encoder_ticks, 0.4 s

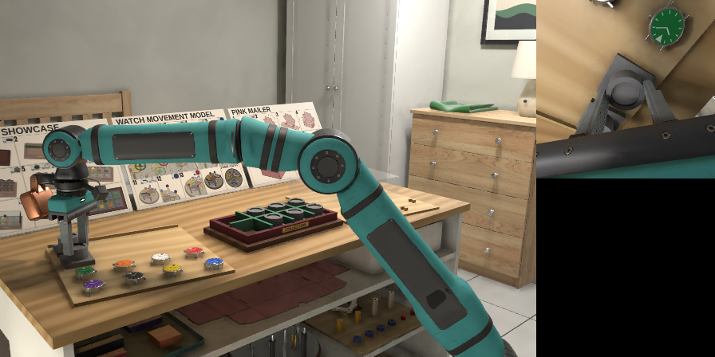R joints -20 33 59 0 87 10, 926 312 50, 0 0 -100, -18 98 0, 47. Base. Camera 47 1175 485, 42 -88 -23, -90 -43 1
1822,2428,2724,2049,3034,2157,47,0,0,2048

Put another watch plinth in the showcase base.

1828,2419,2683,2048,3086,2152,43,0,0,2048
